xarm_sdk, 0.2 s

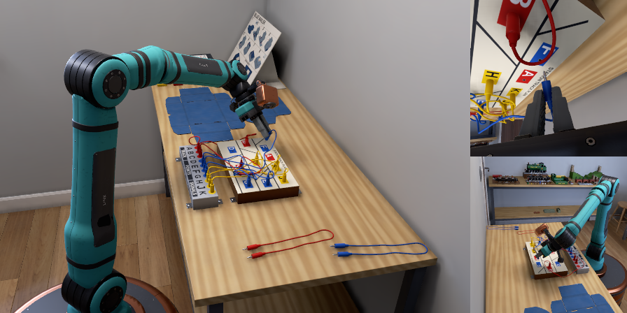R 700 186 903, 32 -56 -77, 87 50 0, 11. Camera 20 -981 1604, 37 78 -51, 90 -43 1
arm.set_servo_cartesian([700.5, 186.1, 902.7, -179.9, 40.1, 119.9])
arm.set_gripper_position(83)

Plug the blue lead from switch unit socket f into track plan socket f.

arm.set_servo_cartesian([699.2, 182.6, 890.3, -179.9, 40.0, 120.0])
arm.set_gripper_position(0)
